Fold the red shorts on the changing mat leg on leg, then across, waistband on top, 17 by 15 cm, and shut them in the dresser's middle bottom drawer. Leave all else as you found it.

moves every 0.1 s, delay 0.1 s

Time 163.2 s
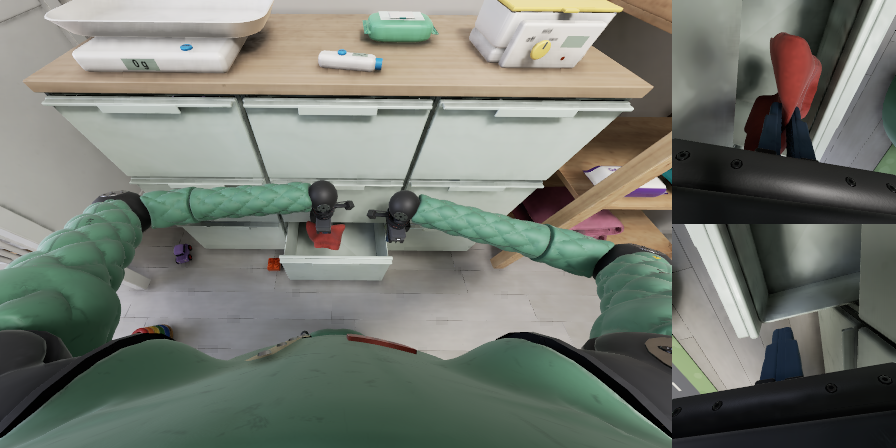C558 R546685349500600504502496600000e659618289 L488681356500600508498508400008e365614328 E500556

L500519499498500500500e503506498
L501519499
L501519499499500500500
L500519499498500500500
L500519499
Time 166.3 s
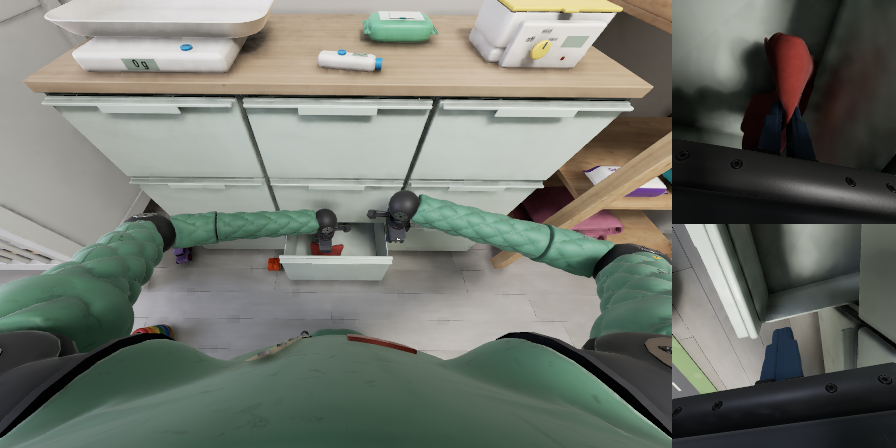C558 R546685349500600504502496600000e659618289 L488722357500600497498497400008e373629322 E500556

Le503494507
Le504485515
Le505481518
Le506482518
Le506484516
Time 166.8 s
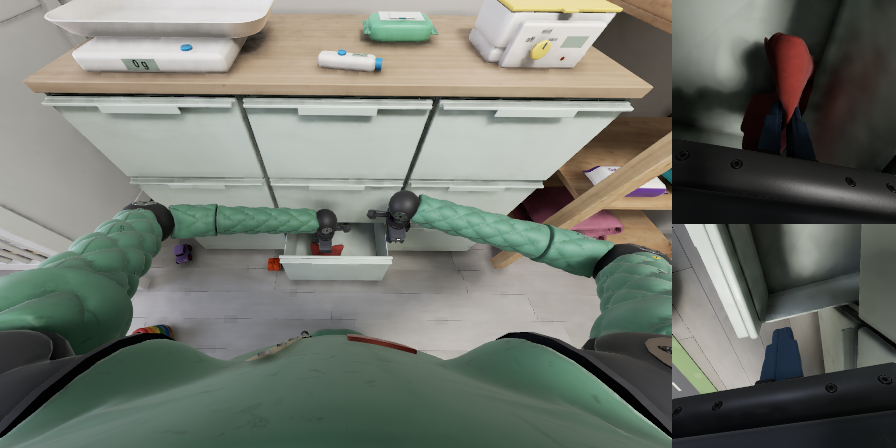C558 R546685349500600504502496600000e659618289 L488722357500600498498498400008e374623327 E500556

hold
L500500499
hold
hold
hold
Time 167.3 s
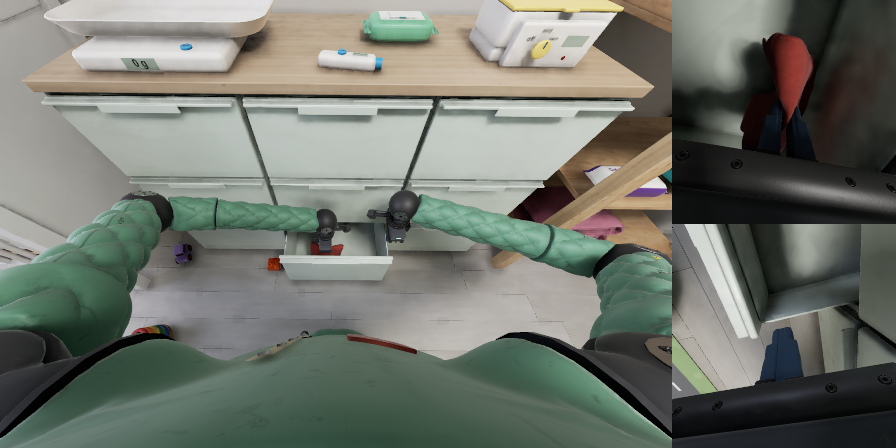C558 R546685349500600504502496600000e659618289 L488722357500600497498497400008e375618331 E500556

hold
hold
hold
hold
hold
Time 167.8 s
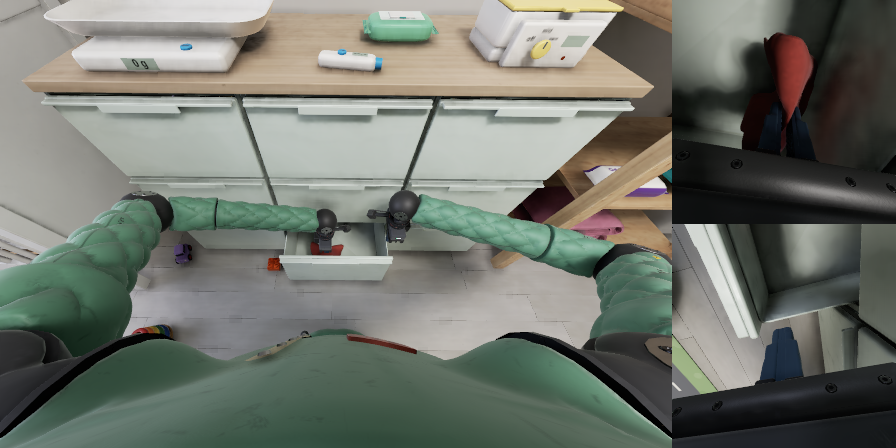C558 R546685349500600504502496600000e659618289 L488722357500600497498497400008e375618331 E500556

hold
hold
hold
hold
L500502500
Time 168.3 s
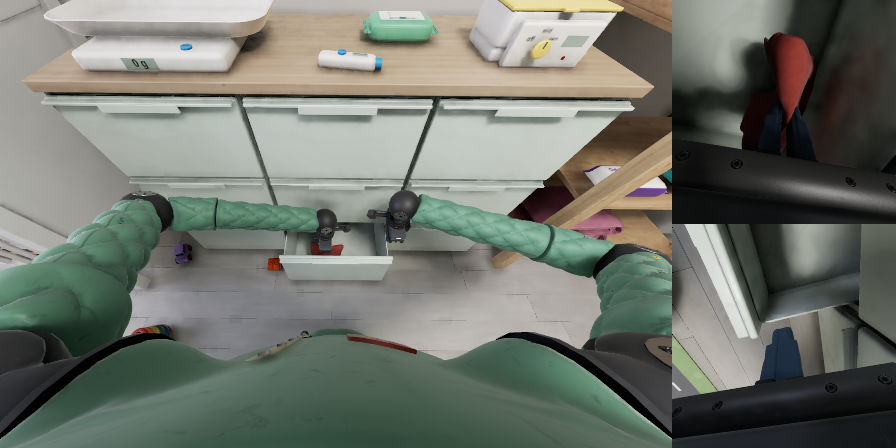C558 R546685349500600504502496600000e659618289 L488722357500600497498497400008e375618331 E500556

L500504500
L500506500
L500506500
L500506500501500500500e505503501
L501506500
